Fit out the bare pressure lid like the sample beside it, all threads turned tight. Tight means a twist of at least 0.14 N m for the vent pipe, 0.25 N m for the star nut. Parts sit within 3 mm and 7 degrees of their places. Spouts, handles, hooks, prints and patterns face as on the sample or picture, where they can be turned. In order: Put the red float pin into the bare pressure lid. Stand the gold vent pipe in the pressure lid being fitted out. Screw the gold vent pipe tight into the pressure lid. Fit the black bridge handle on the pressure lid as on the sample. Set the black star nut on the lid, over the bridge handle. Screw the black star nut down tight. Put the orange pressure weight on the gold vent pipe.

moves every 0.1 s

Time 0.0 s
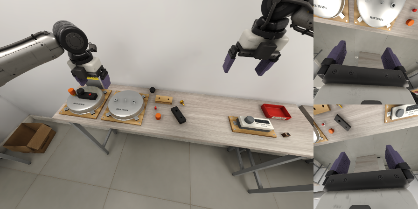C551 R569556333500600500599500483094e599524259 L434580343500600500599500483094e379545284

hold
B500498494
B500493480
B500487462
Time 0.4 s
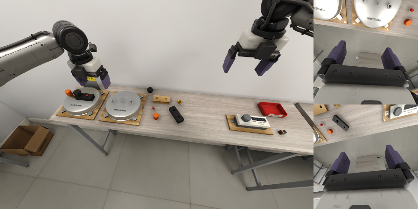C551 R571556332500600500598500482094e599524259 L437580344500600500598500482094e380545284

B501482446
B501479437
B502478436
B503481442
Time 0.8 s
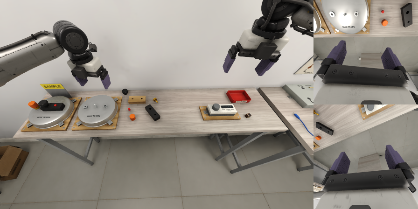C551 R576555333500600500598500482094e602522260 L441579345500600500598500482094e382544285

B503486455
B502492474
hold
hold
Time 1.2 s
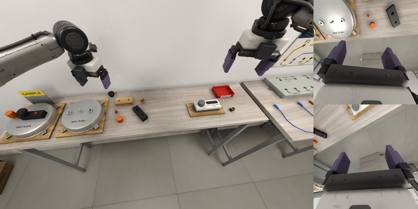C552 R572560332500600500599500484094e603528257 L438584341500600500599500484094e383549281

hold
hold
hold
hold
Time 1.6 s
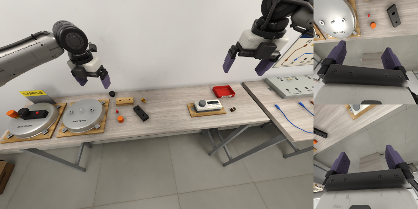C552 R572560333500600500599500484094e602528258 L437584342500600500599500484094e382549282

hold
L500507501500499500460
L502516503500498500460
L503530505500497500460
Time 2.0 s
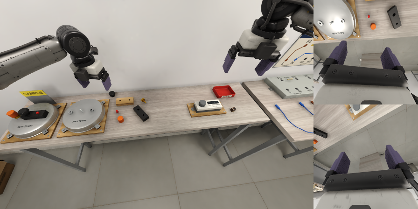C552 R572561333500600500599500484094e602528258 L438588343500600500599500486085e383550283

L504541507500496500460
L504551508500495500460
L504555509500495500463e505520508
L504557510500495500500e507521509
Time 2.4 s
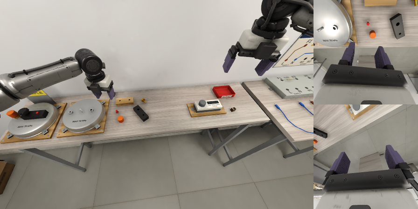C552 R572561333500600500599500484094e602528258 L439609346500600500600500492049e384558286

L504556510500494500500e508522509
L505551509501495500500e509521509
L504544507501495500500e509518508
L503533505
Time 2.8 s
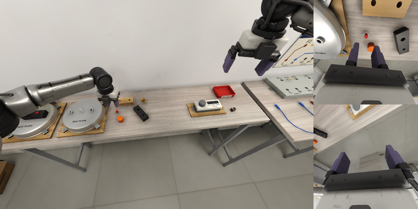C552 R572561333500600500599500484094e602528258 L441629349500600500600500500035e388567289

L501523504500498500500
L500513503500499500500
L500506502500499500500
hold
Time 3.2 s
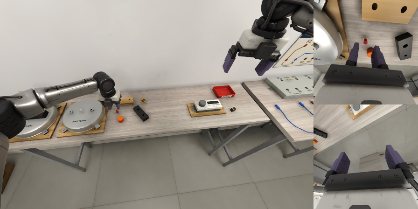C552 R572560333500600500599500484094e602528258 L441634351500600500600500501035e389570290

L500501500
hold
hold
hold
L500507499
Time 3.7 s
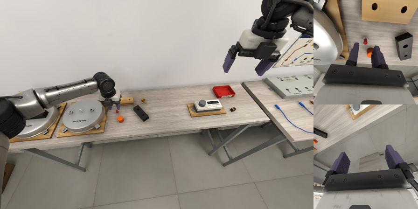C552 R572560333500600500599500484094e602528258 L441634351500600500600500501035e389570290

L500515499
L500522499
L500523500
L500519500
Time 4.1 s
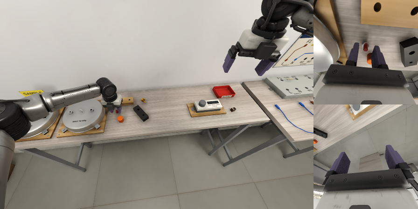C552 R572560333500600500599500484094e602528258 L441642350500600500600500501035e390574291

L500513500
L500506500
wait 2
L500500500500500500494
L500500500
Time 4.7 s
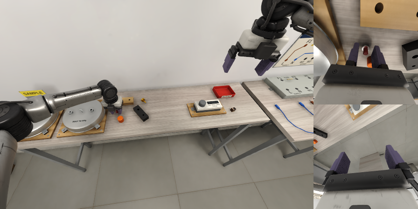C552 R572560333500600500599500484094e602528258 L441645350500600500600500501035e390576291

hold
hold
L500500500500500500494
hold
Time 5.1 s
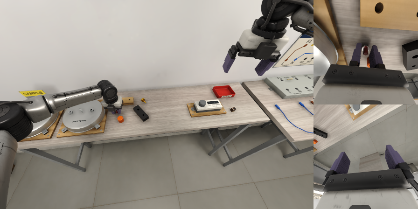C552 R572560333500600500599500484094e602528258 L441645350500600500600500501022e390576291

L500500500500500500494
hold
L500500500500500500494
hold
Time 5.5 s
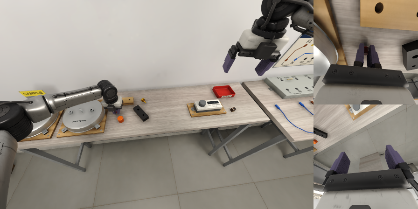C552 R572560333500600500599500484094e602528258 L441646350500600500600500501011e390576291

L500500500500500500496
hold
hold
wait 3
L499491500e499492500
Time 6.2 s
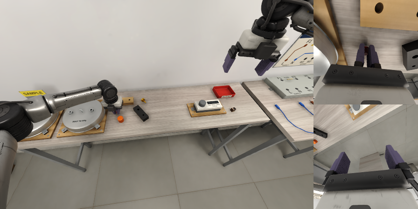C552 R572560333500600500599500484094e602528258 L441646350500600500600500501011e390576291

L496481500
L484471498
L470468496
L454468493
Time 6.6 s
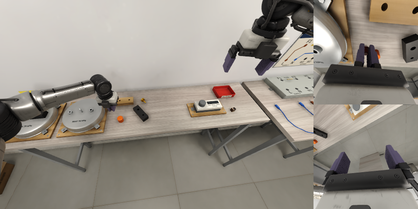C552 R572560333500600500599500484094e602528258 L437637350500600500600500501011e385570288

L446472492
L446477492e469490473
L454482493
L467491495
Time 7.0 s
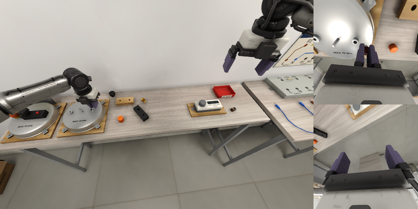C552 R572560333500600500599500484094e602528258 L414625346500600500600500501011e373567277

L479501497
L490506498
L497505499
L500503500
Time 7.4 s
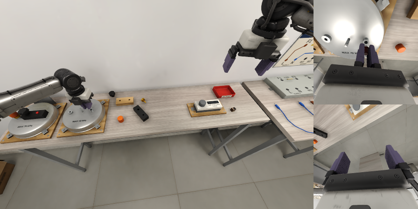C552 R572560333500600500599500484094e602528258 L409626345500600500600500501011e370567274

hold
hold
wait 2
L500501501
L500504501
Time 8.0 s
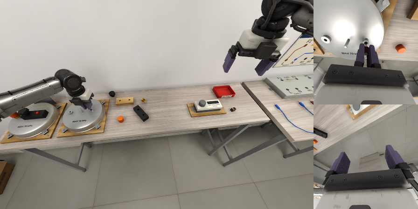C552 R572560333500600500599500484094e602528258 L409627345500600500600500501011e370568275

L500505501
L500505500
L500505500
L500505500
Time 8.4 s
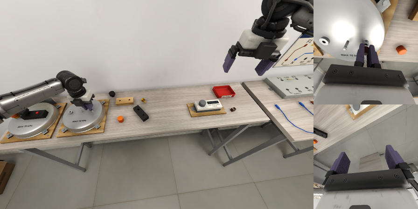C552 R572560333500600500599500484094e602528258 L409629346500600500600500501011e370568275

L500505500
L500505500
L500505500
L500505500
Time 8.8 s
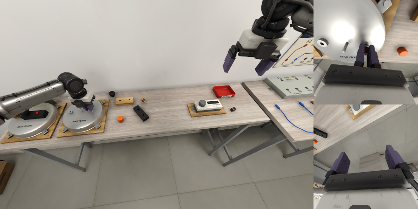C552 R572560333500600500599500484094e602528258 L409631346500600500600500501011e370569275

L500505500
L500505500
L500504500
hold
hold
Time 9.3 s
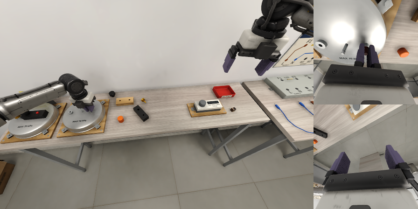C552 R572560333500600500599500484094e602528258 L409632346500600500600500501011e370570275

L500500500
hold
hold
hold
L500500500500500500512
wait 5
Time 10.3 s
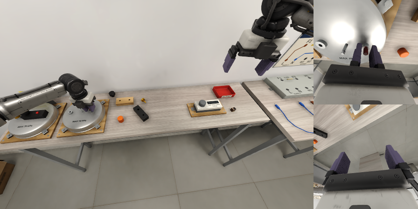C552 R572560333500600500599500484094e602528258 L409632346500600500600500501023e370570275

hold
hold
L501492500
L503483501501499500518
L512480505502496501500
